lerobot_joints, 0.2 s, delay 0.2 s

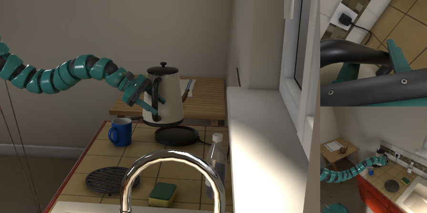R joints 32 14 -14 20 -9 -22 19, 862 -384 215, 84 -15 -53, -43 -77 -48, 45. Torso joints 845. Camera 1048 -1923 736, -11 94 -32, 99 12 0
{"j1.pos": 32.2, "j2.pos": 14.0, "j3.pos": -14.0, "j4.pos": 19.7, "j5.pos": -9.3, "j6.pos": -21.8, "j7.pos": 18.9, "grip.pos": 41, "t1.pos": 845.3}

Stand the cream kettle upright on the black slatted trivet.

{"j1.pos": 40.9, "j2.pos": 13.1, "j3.pos": -14.5, "j4.pos": 21.6, "j5.pos": -6.4, "j6.pos": -23.7, "j7.pos": 15.9, "grip.pos": 36, "t1.pos": 845.0}
